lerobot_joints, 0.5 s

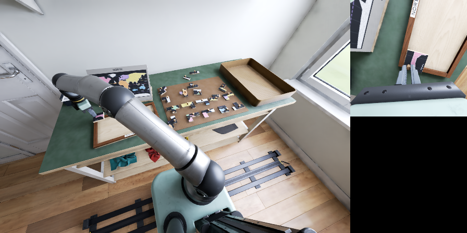R joints -41 55 4 50 -3 75 110, 551 464 87, 0 0 -100, -91 -41 0, 10. Torso joints 469. Base. Camera 3 128 631, 57 -18 -80, -30 -95 0
{"j1.pos": -40.7, "j2.pos": 54.7, "j3.pos": 3.7, "j4.pos": 50.5, "j5.pos": -3.1, "j6.pos": 74.8, "j7.pos": 109.5, "grip.pos": 9, "t1.pos": 468.6, "forward.pos": 0.0, "left.pos": 0.0, "turn_left.pos": 0.0}

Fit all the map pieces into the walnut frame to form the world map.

{"j1.pos": -40.3, "j2.pos": 55.1, "j3.pos": 3.5, "j4.pos": 53.8, "j5.pos": -3.0, "j6.pos": 71.0, "j7.pos": 109.2, "grip.pos": 0, "t1.pos": 468.6, "forward.pos": 0.0, "left.pos": 0.4, "turn_left.pos": 0.0}
